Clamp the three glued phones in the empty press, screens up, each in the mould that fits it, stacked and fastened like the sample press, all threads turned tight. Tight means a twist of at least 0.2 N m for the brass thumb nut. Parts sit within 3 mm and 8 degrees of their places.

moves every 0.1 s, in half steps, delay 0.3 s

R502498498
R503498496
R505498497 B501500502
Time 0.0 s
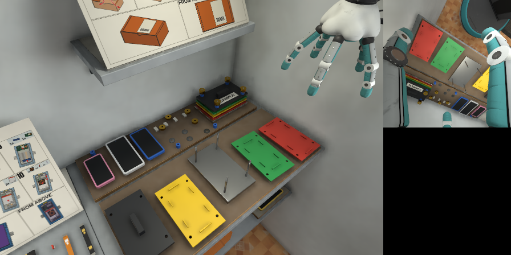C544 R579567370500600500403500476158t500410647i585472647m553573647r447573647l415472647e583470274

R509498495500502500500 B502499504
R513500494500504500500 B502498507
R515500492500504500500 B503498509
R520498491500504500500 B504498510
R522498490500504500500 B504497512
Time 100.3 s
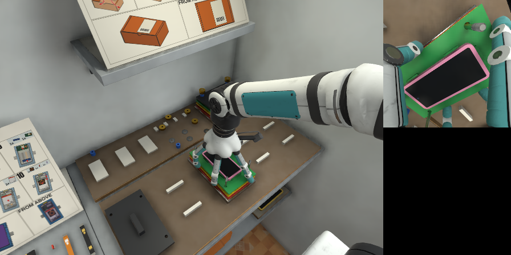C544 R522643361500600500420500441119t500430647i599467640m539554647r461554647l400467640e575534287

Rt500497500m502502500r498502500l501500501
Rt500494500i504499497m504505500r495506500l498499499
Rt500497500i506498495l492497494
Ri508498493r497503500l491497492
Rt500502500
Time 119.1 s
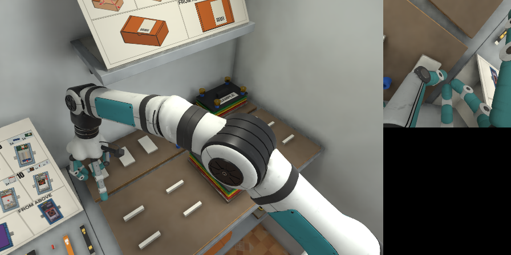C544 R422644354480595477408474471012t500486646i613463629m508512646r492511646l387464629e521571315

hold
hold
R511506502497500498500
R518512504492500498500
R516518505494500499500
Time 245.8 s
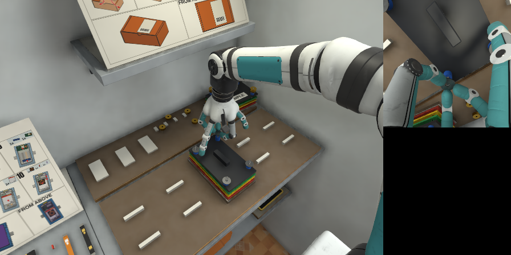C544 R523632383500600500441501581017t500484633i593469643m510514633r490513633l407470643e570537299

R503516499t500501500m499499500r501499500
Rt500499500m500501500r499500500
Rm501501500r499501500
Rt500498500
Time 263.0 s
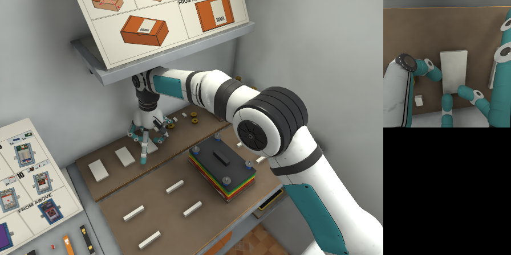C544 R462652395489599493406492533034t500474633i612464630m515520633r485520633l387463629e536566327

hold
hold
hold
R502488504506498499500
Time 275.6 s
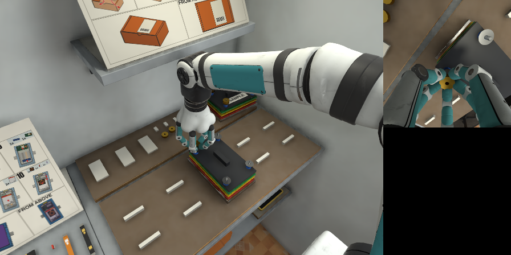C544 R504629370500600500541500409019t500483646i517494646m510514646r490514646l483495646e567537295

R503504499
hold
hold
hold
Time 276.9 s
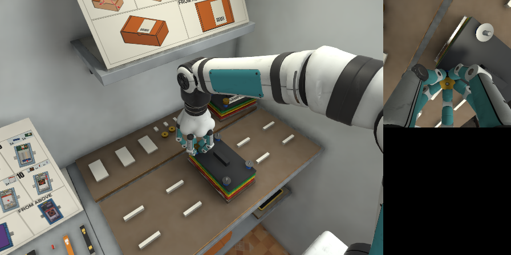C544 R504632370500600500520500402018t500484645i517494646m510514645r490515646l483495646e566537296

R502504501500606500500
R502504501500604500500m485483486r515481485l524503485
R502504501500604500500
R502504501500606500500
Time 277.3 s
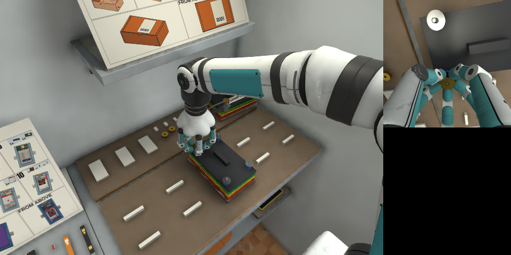C544 R504632370500600500446500416018t500483646i517494646m511514645r491515646l483495646e566537296

R502504501500606500500
R502504501500604500500
R502504501500604500500
R502504501502604501500
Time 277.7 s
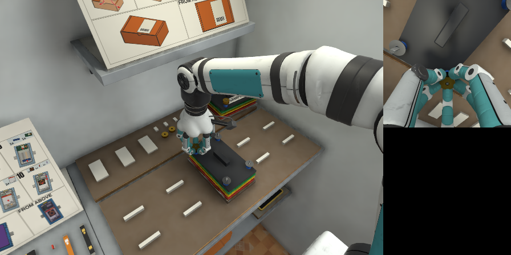C544 R504632370500600500401500488018t500483646i517494646m511514645r491514646l483495646e566537296

R502502501502606501500
R502502501500606500500i476507484m484484486r514482486l523503486
R502502501499604502500
R502502501500604500500
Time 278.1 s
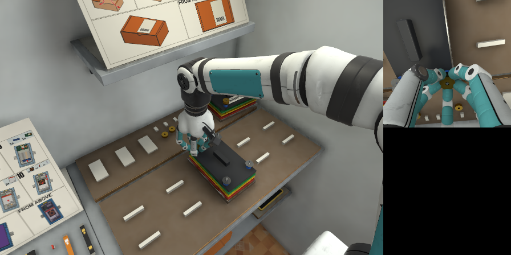C544 R504632370500600500415500552018t500483646i517494646m511514645r491514646l483495646e566537296

R502500501500606500500
R502500501502606501500
R502500501502604501500
R502500501502604501500
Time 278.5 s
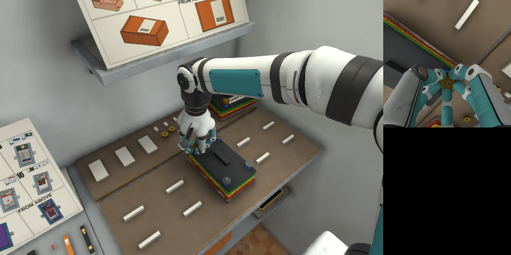C544 R504632370501600500476500597018t500483646i517495646m510514645r490514646l483494646e566537296

R502500501500604500500
R502500501500604500500
R502500501502604501500
R502500501502604501500
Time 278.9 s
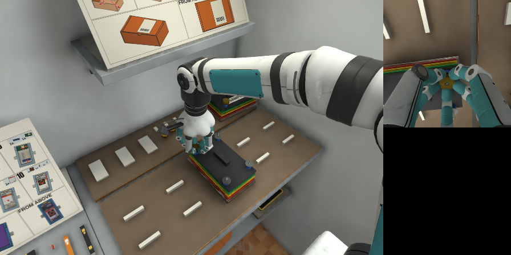C544 R504632369500600500551500586018t500483646i517495646m510514645r490514646l483494646e566537296

R502500501502604501500
R502500501500604500500t500516490i478505486m487485488r515484487l522503487
R502500501500604500500t500507496i490502495m494493495r507492495l510501495
R502500501500604500500t500499500i500501500m500499500r500499500l500500501
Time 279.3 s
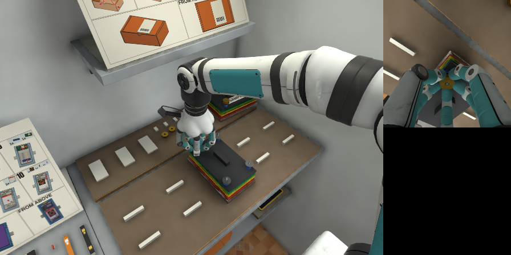C544 R504632370500600500597500525018t500483646i517495646m510514645r489514646l483494646e566537296

R502500501502576501500i501500500m500501500r499500500l499500500
R502500501502534501500t500499500
R503502499500508500500t500499500i501500499m500500499r500500499l500499499
Rt500498500i502499500m501501499r499501499l499499499
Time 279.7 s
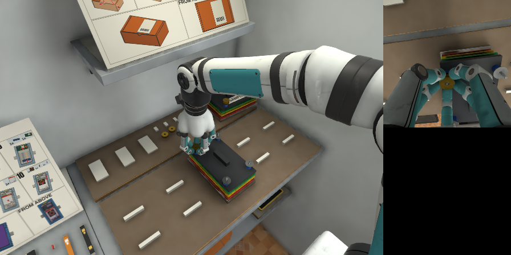C544 R504632370500600500587500451021t500482646i518494646m511515646r489515647l482494647e566537296

Rt500497500i503499500m501502499r499502499l498498499
Rm501503500
R503498499500472500500i501500500m501502500r499501500
R503496499500432500500t500499500i501500500m501501501r499501501l499500501
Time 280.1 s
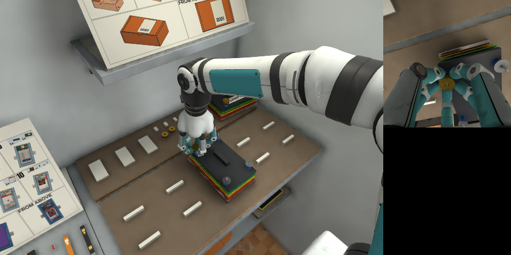C544 R504632370500600500583500444024t500480646i520494646m512516645r488516646l480494646e566537296

R503496499500406500500t500498500i501499500r499501501l499500501
R503498499500398500500m501500501
R503498499500396500500i501499501m501500501
R503498499500396500500r500501500
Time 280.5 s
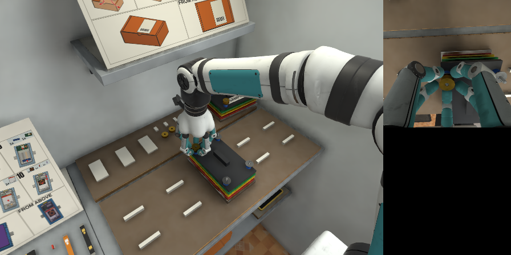C544 R504632370500600500597500475029t500478646i521494646m513519645r486518646l478493646e566537296

R504498500499396502500
R504498500499396502500
R503498499500396500500t500500501
R503498499500398500500
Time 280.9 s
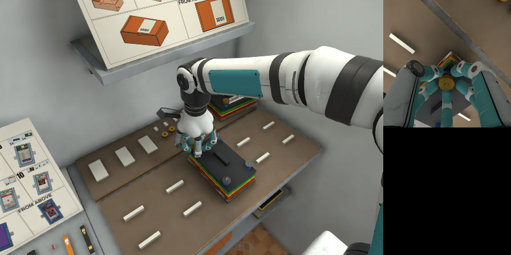C544 R504632370501600500587499550031t500476646i523492647m514519647r486519647l478493646e566537296

R503498499500398500500
R503498499500396500500
R503498499500396500500
R502498501500396500500
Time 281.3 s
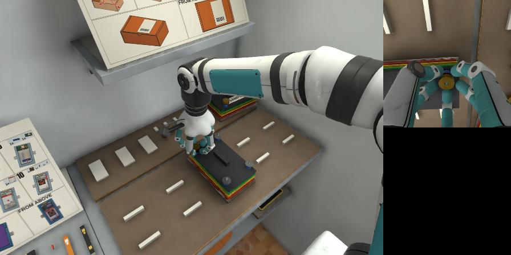C544 R504632370500600500517500598031t500476647i523492647m514519647r486519646l478493646e566537296

R502498501500398500500
R503498499500398500500
R503498499500396500500
R503498499500396500500
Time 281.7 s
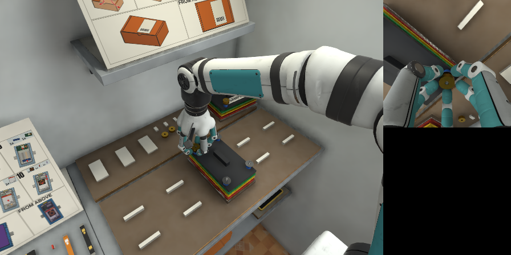C544 R504632370500600500443500582031t500476647i523492647m514519647r486519647l478493646e566537296

R503498499500396500500
R503498499500396500500
R503498499500398500500
R503498499500398500500
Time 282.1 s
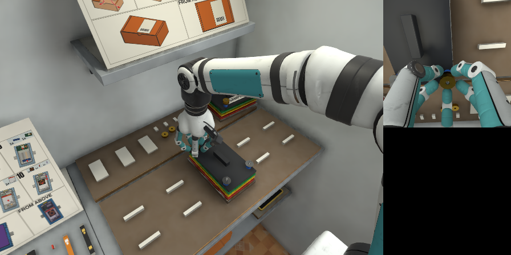C544 R504632370500600500404500528031t500476647i523492647m514519647r486519647l478493646e566537296

R503498499500396500500
R503498499500396500500
R504498498500398500500
R504498498500398500500
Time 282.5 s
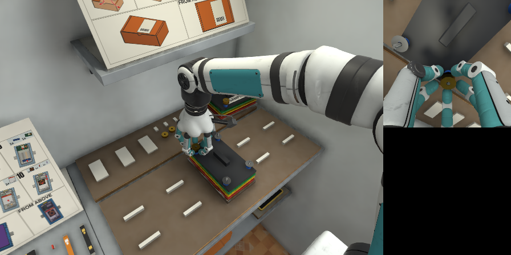C544 R504632370500600500412500453031t500476647i523492647m514519647r486519647l478493646e566537296

R503498499500396500500
R503498499500396500500t500504500i497501500m498498500r501498500l502501500
R503500499500396500500t500506500i495502500m497496500r503496500l504502500
R503498499500410500500t500506500i495502500m497496500
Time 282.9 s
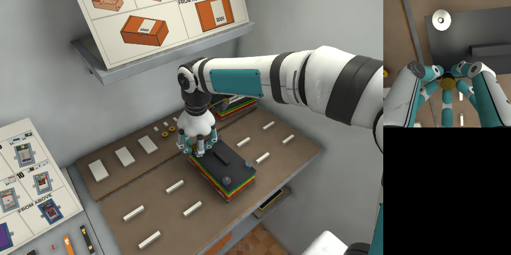C544 R504632370500600500470500404031t500476647i523492647m514519647r486519647l478493646e566537296

R503498499500448500500t500506500i494502500m497496500r503496500l504501500
Rt500506499i494502499m499499499r500500499l505501500
Rt500501499i498501499m500499499
Rt500507496i492503495m495492495r507493495l507502496
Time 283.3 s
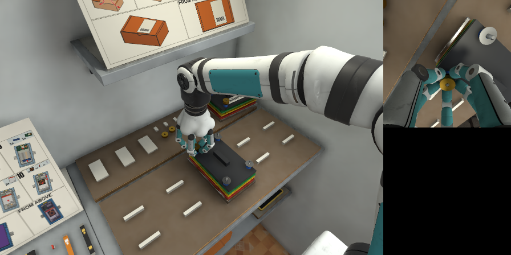C544 R504632370501600500538500408023t500482647i518494647m512516647r487516647l481494647e566537296

R504498498500514500500t500513493i483505490m489483490r513484490l516505490
R503498499500552500500t500519489i475508483m484477483r517478484l524508483
R503498499502586501500
R503498499502602501500t500518489i477510484
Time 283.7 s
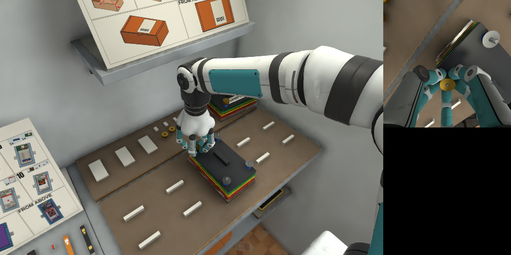C544 R504632370501600500540500408021t500484647i516495647m511516647r487516646l483495647e566537296

R503496499500604500500m483479484l523505485
R503496499500604500500i477511484m483480484
R502498501502604501500
R502498501502604501500
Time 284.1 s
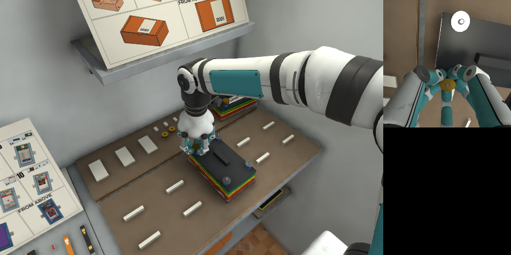C544 R504633370500600500477500403019t500485647i515493646m511514646r488514646l483496646e566537296

R502496501499604502500
R500498500499604502500
R500498500502602501500
R501496503503602499500
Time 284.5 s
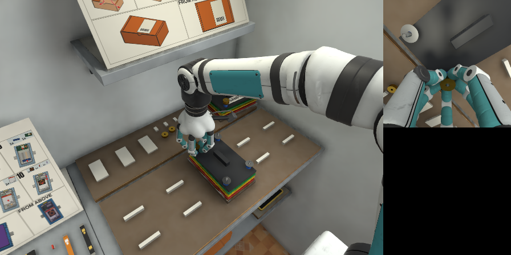C544 R504633370501600500415500447019t500485647i515494646m511515647r488514646l484496646e566537296

R501498503500604500500i477512484r516481486l524504485
R501498503502604501500
R501498503502604501500
R500498504502604501500
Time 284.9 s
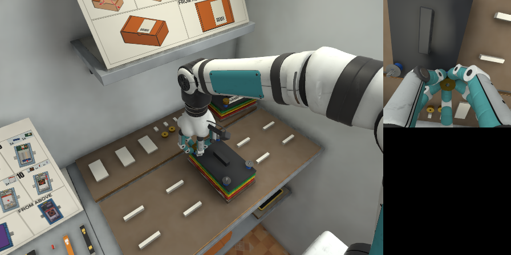C544 R504633369501600500402501521019t500485647i515494646m511514646r488514646l484495646e566537296

R501498506500604500500
R501498506500604500500
R502498504502604501500
R502498504502604501500
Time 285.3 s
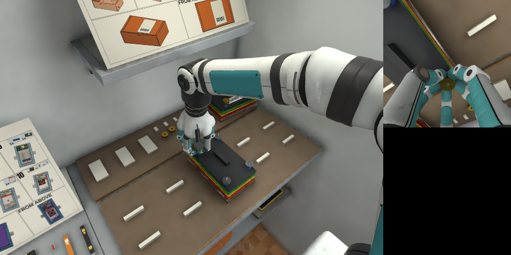C544 R504633369500600500445500584018t500484647i516494646m511514646r488514646l484495646e566537296

R502498504502604501500
R504498505500604500500
R504498505500604500500
R504498505502604501500
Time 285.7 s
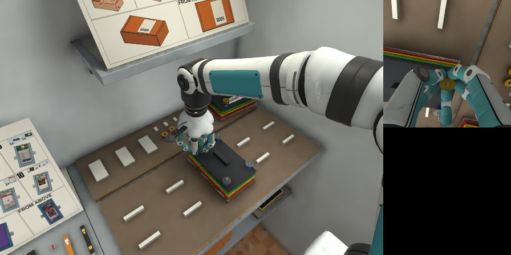C544 R504633369500600500530500596018t500484647i515494646m510514646r488514646l484494646e566537296

R505498503503604499500t500519488i478513483m484481484l524506483
R505498503500604500500
R505498503500602500500
R506498501500602500500t500515491i482509488m487484488r514485489l520505488
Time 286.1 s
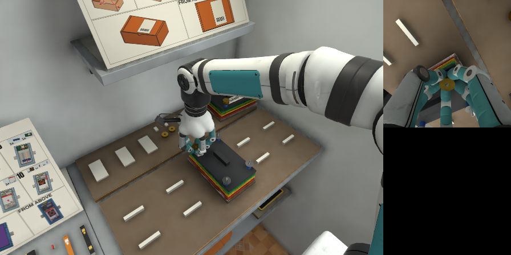C544 R504633369500600500583500555018t500484647i515494646m510514646r488513646l483494646e566537296

R506498501500604500500t500506497i493504496m495493496r506494496l508502496
R506498501500602500500t500499500i500499500m501500500r501500500l500500501
R504498500501570498500i501500500r500501500l500500499
Ri501500500m501501500l500500499
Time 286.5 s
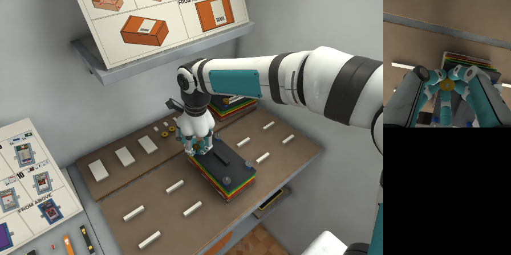C544 R504633370500600500598500481019t500484647i515495646m509515646r487514647l483494646e566537296

Rt500500499l500500499
R504500500502500501500t500498499i502500499m501502499r499502499l499499499
Rt500493499i506499499m503504499r498505499l496498499
R503498499t500493500i506499500m503504500r498506499l495498500
